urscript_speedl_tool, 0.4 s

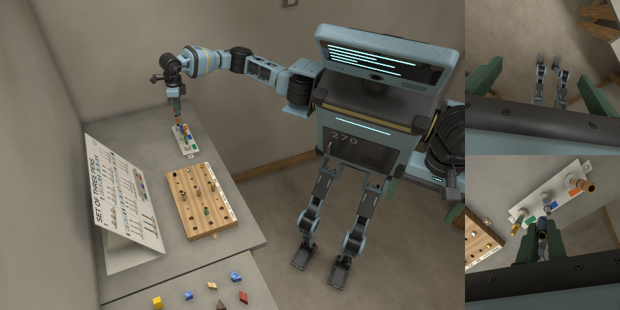R -252 803 1153, 0 100 -1, -1 1 100, 14. L 395 575 445, 0 100 0, -85 0 53, 110. Base. Camera 988, -1 68 73, 100 2 0

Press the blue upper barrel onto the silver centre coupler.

speedl(in_tool([0.003, 0.015, -0.002, 0.00, 0.00, 0.00]), a=5) # right
rq_move(255) # right
speedl(in_tool([0.000, 0.000, 0.000, 0.00, 0.00, 0.00]), a=5) # left
rq_move(0) # left
set_base([0.000, 0.000, 0.000])
